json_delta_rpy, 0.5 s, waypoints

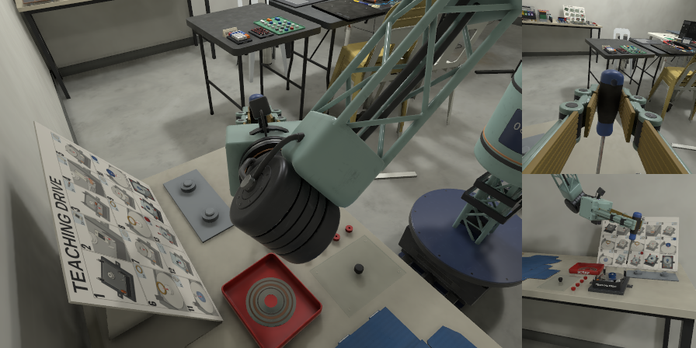R 900 -257 1021, -44 -85 -27, -89 46 -1, 32. Base. Camera 1180 197 1360, -39 -62 -68, -84 55 -3

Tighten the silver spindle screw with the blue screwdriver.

{"arm": {"position": {"x": 6.4, "y": 85.3, "z": -12.1}, "rotation": {"roll": -11.1, "pitch": 6.4, "yaw": 15.5}, "grip": 0.00}, "base": {"forward": -0.1, "left": 0.0, "turn_left": 0.0}}
